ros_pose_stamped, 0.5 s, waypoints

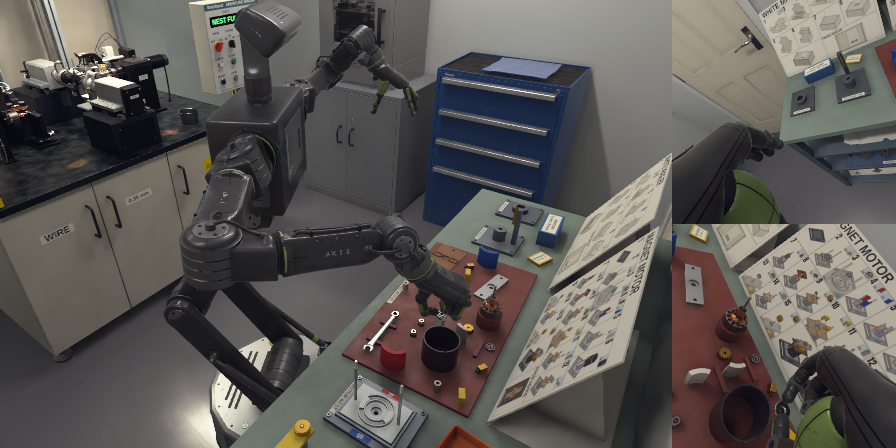R 468 -388 138, 0 0 -100, 98 20 0, 5, tips 18 32 106, 18 60 108, 7 45 63, -10 43 56, -22 42 51. L 333 302 306, 0 0 -100, -100 0 0, 96, tips 15 12 123, 21 -106 124, 4 -106 125, -13 -107 122, -28 -104 102. Base. Camera 376 -1083 775, -13 84 -53, 99 15 -1
right_pose: {position: {x: 0.4678, y: -0.3884, z: 0.1380}, orientation: {x: -0.634, y: -0.773, z: 0.000, w: 0.001}}
right_gripper: {position: 0.0054}
right_thumb: {thumb_x: 0.0177, thumb_y: 0.0321, thumb_z: 0.1064}
right_index: {index_x: 0.0180, index_y: 0.0603, index_z: 0.1083}
right_middle: {middle_x: 0.0067, middle_y: 0.0447, middle_z: 0.0631}
right_ring: {ring_x: -0.0101, ring_y: 0.0431, ring_z: 0.0559}
right_little: {little_x: -0.0218, little_y: 0.0416, little_z: 0.0506}
left_pose: {position: {x: 0.3333, y: 0.3020, z: 0.3061}, orientation: {x: 0.708, y: -0.707, z: -0.001, w: 0.001}}
left_gripper: {position: 0.0960}
left_thumb: {thumb_x: 0.0150, thumb_y: 0.0120, thumb_z: 0.1231}
left_index: {index_x: 0.0211, index_y: -0.1057, index_z: 0.1242}
left_middle: {middle_x: 0.0040, middle_y: -0.1062, middle_z: 0.1253}
left_ring: {ring_x: -0.0126, ring_y: -0.1069, ring_z: 0.1215}
left_little: {little_x: -0.0282, little_y: -0.1044, little_z: 0.1022}
base: {forward: 0.0000, left: 0.0000, turn_left: 0.000}

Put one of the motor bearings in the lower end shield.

right_pose: {position: {x: 0.3681, y: -0.5153, z: 0.1232}, orientation: {x: -0.662, y: -0.750, z: 0.001, w: 0.004}}
right_gripper: {position: 0.0000}
right_thumb: {thumb_x: 0.0175, thumb_y: 0.0343, thumb_z: 0.1041}
right_index: {index_x: 0.0184, index_y: 0.0550, index_z: 0.1054}
right_middle: {middle_x: 0.0067, middle_y: 0.0447, middle_z: 0.0630}
right_ring: {ring_x: -0.0102, ring_y: 0.0434, ring_z: 0.0557}
right_little: {little_x: -0.0214, little_y: 0.0416, little_z: 0.0506}
left_pose: {position: {x: 0.3325, y: 0.3018, z: 0.3064}, orientation: {x: 0.708, y: -0.707, z: -0.001, w: 0.001}}
base: {forward: 0.0001, left: 0.0001, turn_left: 0.000}
